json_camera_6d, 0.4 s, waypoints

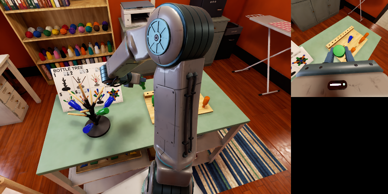R -26 -93 745, 50 -2 87, 85 22 -48, 32. Base. Head -28 46. Camera 788, -1 -70 -71
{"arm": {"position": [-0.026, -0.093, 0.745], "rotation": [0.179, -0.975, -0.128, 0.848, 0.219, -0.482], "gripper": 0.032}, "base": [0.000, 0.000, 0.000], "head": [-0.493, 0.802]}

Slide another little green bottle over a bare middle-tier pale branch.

{"arm": {"position": [-0.163, -0.056, 0.686], "rotation": [-0.062, -0.990, -0.126, 0.912, -0.005, -0.411], "gripper": 0.001}, "base": [0.000, 0.000, 0.000], "head": [-0.492, 0.802]}
